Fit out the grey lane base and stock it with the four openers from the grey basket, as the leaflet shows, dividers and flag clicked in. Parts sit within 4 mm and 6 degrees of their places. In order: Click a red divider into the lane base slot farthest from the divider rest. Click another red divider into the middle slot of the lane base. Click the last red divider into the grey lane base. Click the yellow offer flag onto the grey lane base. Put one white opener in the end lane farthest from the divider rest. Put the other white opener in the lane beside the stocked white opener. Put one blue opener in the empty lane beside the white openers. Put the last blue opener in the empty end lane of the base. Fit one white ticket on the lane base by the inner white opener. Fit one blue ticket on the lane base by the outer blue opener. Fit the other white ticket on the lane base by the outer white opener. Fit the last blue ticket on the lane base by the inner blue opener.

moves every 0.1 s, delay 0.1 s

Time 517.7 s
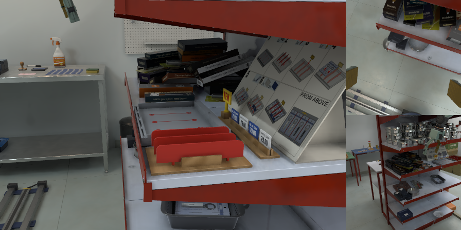C517 R404497572523595520540510409176e306345503

hold
R500501500
R500505500e500505500
R500510500e500510500
R500514500e499515500
R500517500e499518500
R500522500e501520500
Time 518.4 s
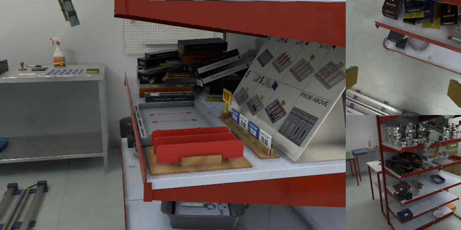C517 R404501572523595520540510409176e306349503

R500526500e503521502
R500524500e502521501
R500520500e500520500
R500519500e499519500
R500519500e499520499
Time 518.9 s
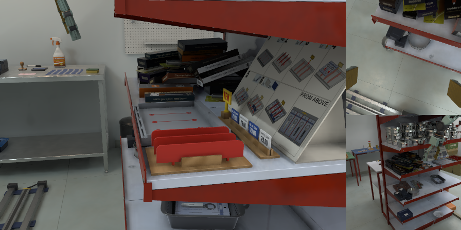C517 R404514572523595520540510409176e307361503

R500520500e499520499
R500520500e500520500
R500520500e500520500
R500520500e500520500
R499519500e499520500
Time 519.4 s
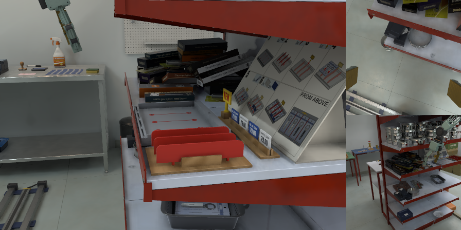C517 R404525572523595520540510409176e307372503

R500521500e500520500
R500520500e500520500
R500520500e500520500
R500519500e499520500
R500519500e499520499
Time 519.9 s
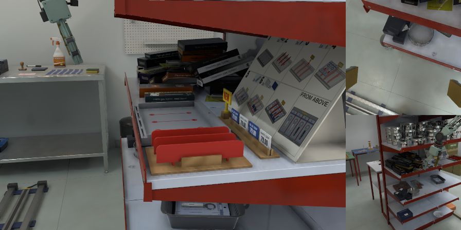C517 R404536572523595520540510409176e307383503

R500519500e499520500
R500521500e500520500
R500522500e501521500
R500520500e500520500
R500518500e499519499
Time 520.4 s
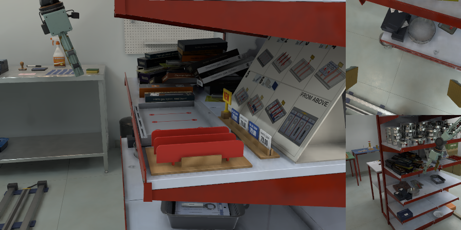C517 R404548572523595520540510409176e307394503

R500518500e499519499
R500519500e499520499
R500516500e498520498
R500512500e497517498
R500507500e498510499
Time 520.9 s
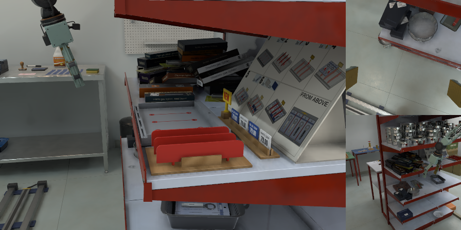C517 R404558572523595520540510409176e306405503

R500503500
hold
hold
hold
hold
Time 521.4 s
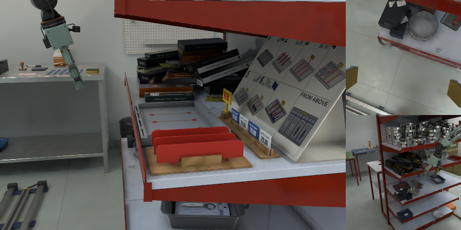C517 R404559572523595520540510409176e306408503

B500501500
B500507500
B500518500
B500531500
B500541501
B500549501
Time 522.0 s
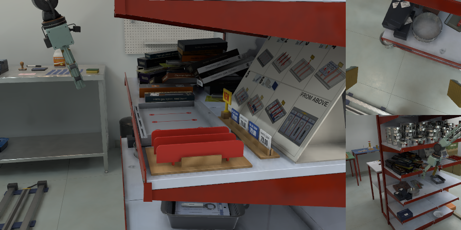C517 R402559579523595521540510409176e304408510

B500555501
B501559500
B501559500
B500557500
B500552501
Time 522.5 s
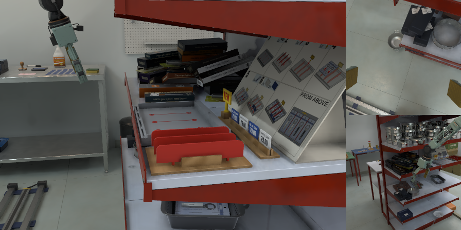C517 R397560609523595520540510409176e299408540

B500545501
B500535500
B500525500
B500513500
hold
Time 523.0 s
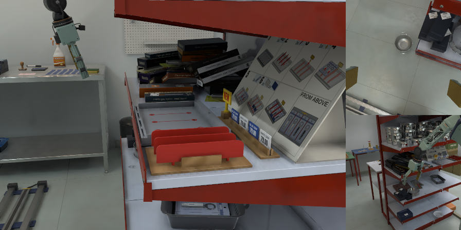C517 R392560632523595519540509409176e295408562

hold
hold
hold
hold
R499501496502506502500
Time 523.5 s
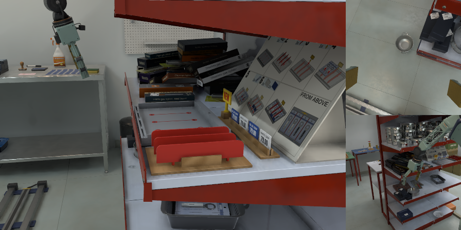C517 R392559632523595520540510409176e295408563

R499501491503512503500
R499501487505518505500
R499502484506523506494
R500503480508528508500
R500503478509532509500
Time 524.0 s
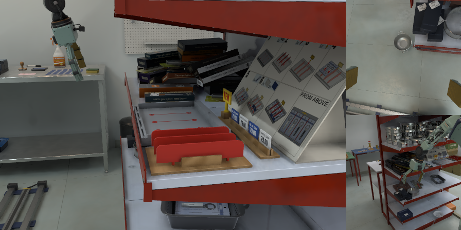C517 R392560627521595521513519403176e294407561

R501502476509534510500
R501502475509535510493
R503501474509535510500
R504501475509535510500
R505502475509535510500
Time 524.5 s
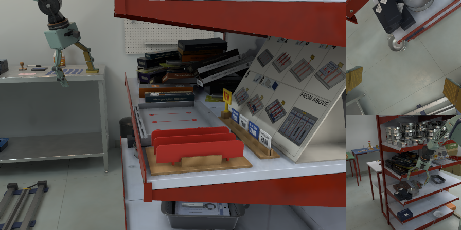C517 R392561614519594527447533422163e292407555

R506501474509535510494
R508500474509534511500
R508500473510534511500
R510501473510534510500
R510499473510534510493
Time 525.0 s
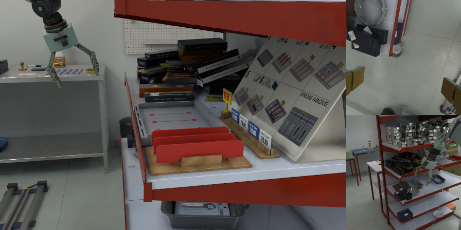C517 R396561600519592533405526482157e293406550

R512499472510534511500
R514499471510534511500
R515498470511534510500
R515497470511533510493
R516497469512533510500
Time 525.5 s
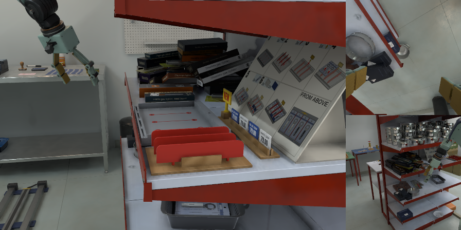C517 R403560584524589540413502549150e295407545

R518497469512533511500
R519496467512533511500
R519496466513533510494
R520496464514533510500
R520496464514532510500
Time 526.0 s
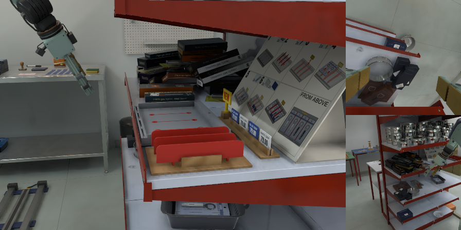C517 R413558566532584544463468587137e300408539

R521495463514532510500
R522494462515532509493
R522494460516532509500
R522494459516531509500
R523493457517531508500
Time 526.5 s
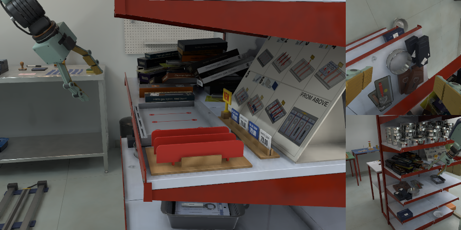C517 R425555545543577546526440575130e306410531

R523494457518531508494
R523493456518531508500
R523492454518530507500
R522493452519530507500
R522492451520530506493
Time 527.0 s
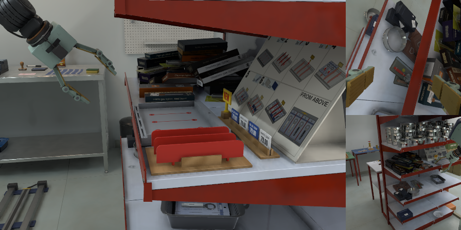C517 R438551520556570544569431522124e312412521

R521491450520529505500
R522491448521529504500
R521491447522529504500
R520491446522529504494
R518491445522528503500
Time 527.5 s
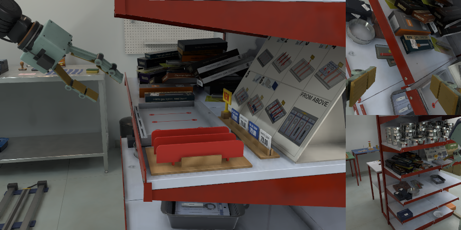C517 R450547492570562537571447454117e317416509

R517490445522528501494
R517491446521527500500
R514491450520524500500
R511492457517521499500
R508493465514517499500
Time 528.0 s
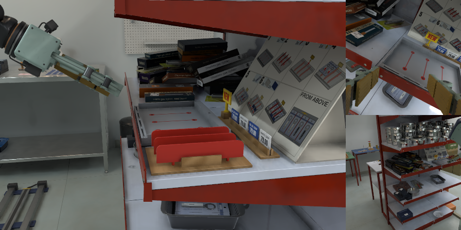C517 R458542464580554526543479412105e321421498

R507495474510513499500
R505497481507509499500
R502498492503505499500
R501499498
R500500501499501499500
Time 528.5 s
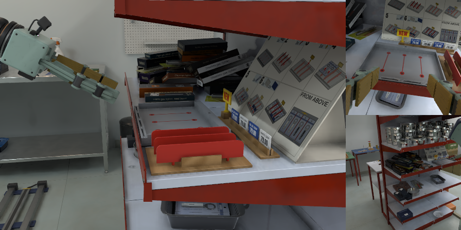C517 R462540448585549518520501402105e322422493

hold
hold
R508500493499500500492
R516501485499500501476
R526503475
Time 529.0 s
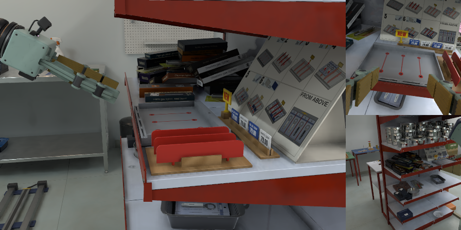C517 R463539447586548516519500402105e322423493

R532502468500500501460
R536503464
R537502463499501500469
R538502462499502500500
R538502463499502500479
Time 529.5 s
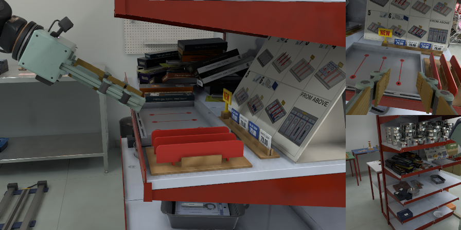C517 R481541430584552517520501402053e335434481

R534502467
R530502473499502498488
R530502479499502498500
R531504485
R526504494499502498500
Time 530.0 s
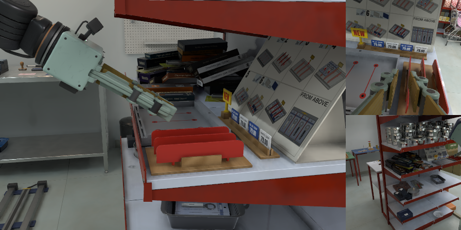C517 R499542414582554517520501402024e349448470

R520503500
R511502502
hold
hold
hold
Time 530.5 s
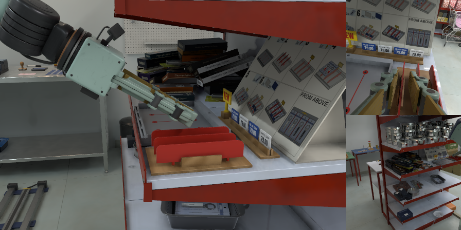C517 R508544412583553516519500402024e354453469

R504508501
R508516502
R510520502
R508516501
R504508500
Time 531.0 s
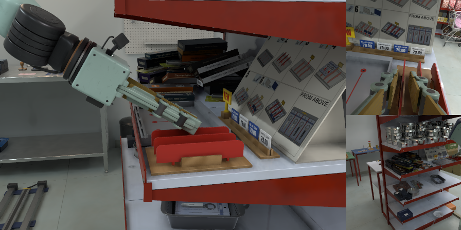C517 R511550413583553516519500402024e357456468

R501503500
hold
R500500500500500500476
hold
hold
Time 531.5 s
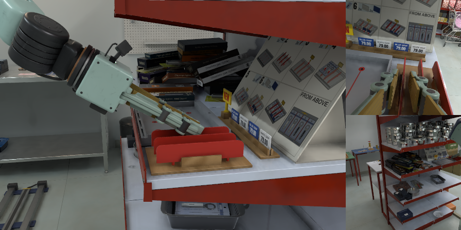C517 R512552413584553516518500402024e358457467

hold
hold
hold
hold
hold
R500491500
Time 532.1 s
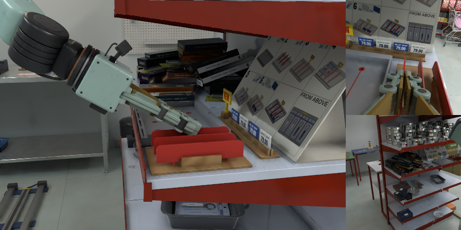C517 R512552413584553516518500402001e358457467

R500483501
R498482508
R497487515
R496493522
R494498528
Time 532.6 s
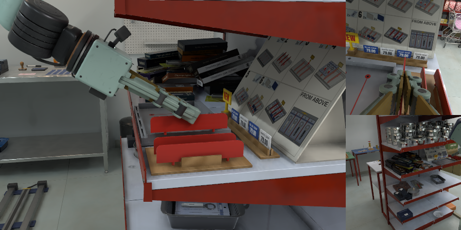C517 R511545418584552515518500402001e356453471

R493500537
R492500544
R491500548
R490500549500499502500
R490500550
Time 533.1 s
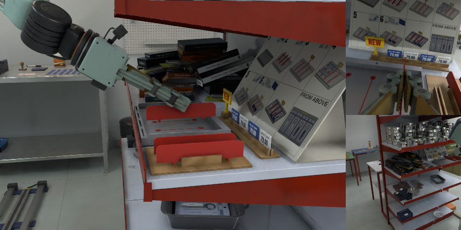C517 R506545440584552514517499401001e351442483

R491500550
R491500547
R492500543
R493501537
R495503529
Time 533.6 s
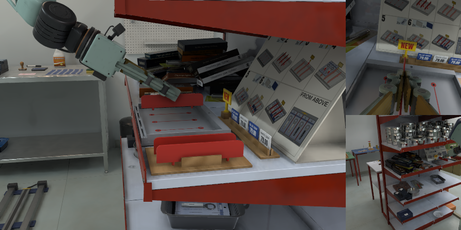C517 R501545465584553514517499401001e346433498

R497507521
R499511514
R500512507
R500510502
R501506500
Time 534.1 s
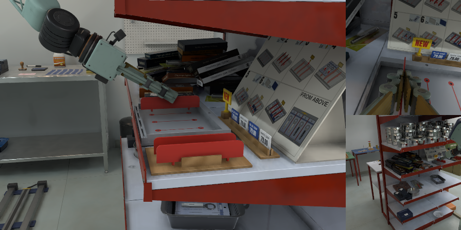C517 R500549474584553515518499402001e346431503

hold
hold
hold
hold
R499501500
R499503500
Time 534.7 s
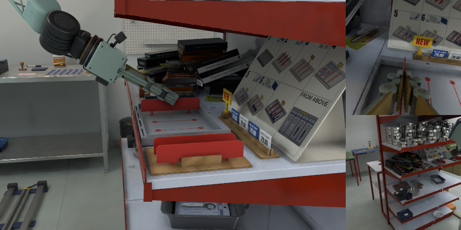C517 R500550474583553515518500402001e347432502

R500505500
R500506500
R500504500
hold
hold
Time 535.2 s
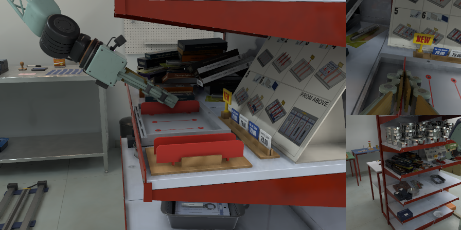C517 R500553474583553515518500402001e348433502

hold
R500501500
R500504500
R500507500
R500511500
R500512500
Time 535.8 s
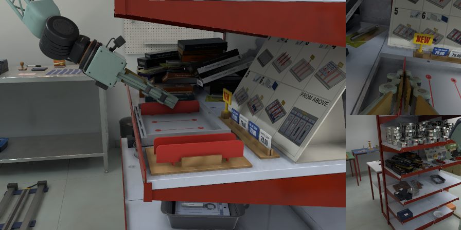C517 R500553474584552515518499402001e348433502

R500510500
R500505500
R500499500
R500498500
hold
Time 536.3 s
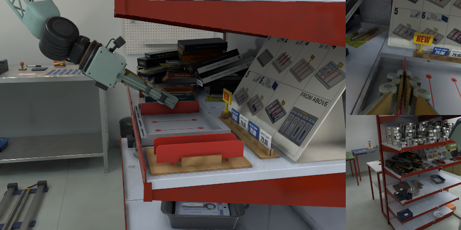C517 R500553474584553516519500402001e348433501

hold
R500498500500501499510
hold
R500499500500500500500
R500501500
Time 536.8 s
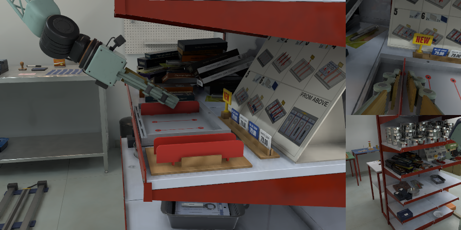C517 R500552474584552515518499402016e348433502

R499496500500500500508
R498486500
R498481495
R499483486
R502489476
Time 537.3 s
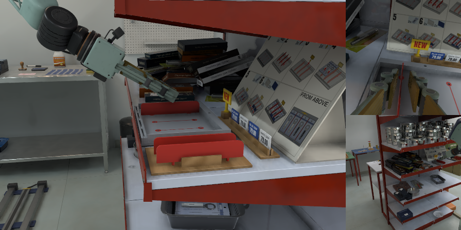C517 R499546472584553515518499402024e345431503

R504494469
R506499462
R507501455
R507499450
R508499449
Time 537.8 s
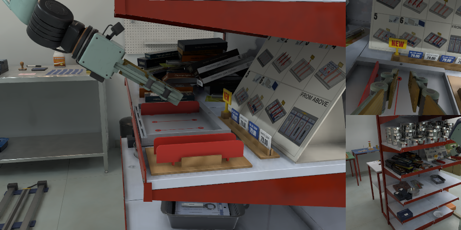C517 R502544452583553515518500402024e347435494

R508499449
R508500448
R508500449
R509500449
R508499450
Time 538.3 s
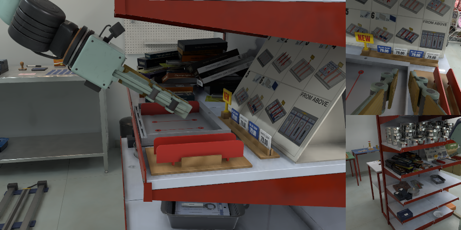C517 R506544423583554516519500402024e352446477

R507499454
R506500462
R505500473
R503499485499501499500
R502499495
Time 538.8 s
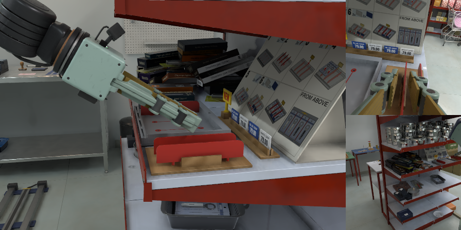C517 R509544403583554516519500402024e356458463

hold
hold
hold
R504508501
R508516501
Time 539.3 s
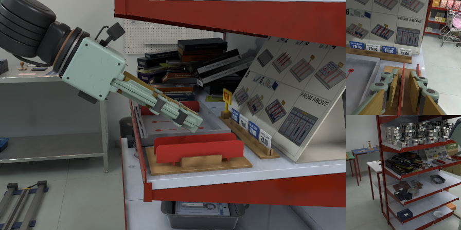C517 R510544402583553515518499402024e356459463

R509520501
R507515501
R504509501
hold
hold
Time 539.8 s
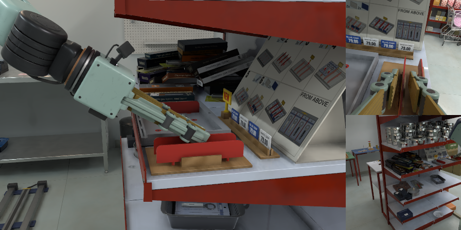C517 R514552403583553515519499402024e360463461

R499499499500500500476
hold
R500500500
hold
hold
